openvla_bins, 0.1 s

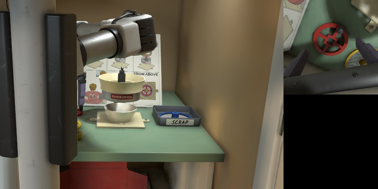R -243 12 1139, -5 97 24, 78 19 -59, 104. Base. Camera 1221, 6 -97 -25

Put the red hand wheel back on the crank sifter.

127 136 129 128 128 128 241 128 128 128
